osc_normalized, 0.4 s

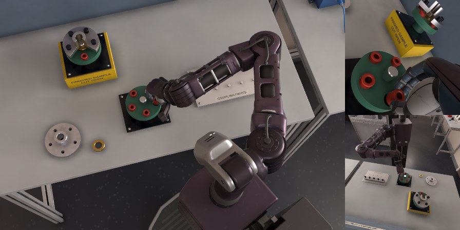R 434 -96 939, 1 -1 -100, 99 16 0, 16, tips 13 26 104, 20 54 105, 5 54 105, -8 36 47, -18 35 43. Base. Camera -19 200 2195, 28 -23 -93, -62 -78 0

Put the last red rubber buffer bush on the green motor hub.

[-0.001, 0.001, -0.051, 0.002, -0.008, -0.002, 0.99, 0.000, 0.000, 0.000, 0.000, 0.000, 0.000, 0.000, 0.000, 0.000, 0.000, 0.000, 0.000, 0.000, 0.000, 0.000, 0.000, 0.000, 0.000]
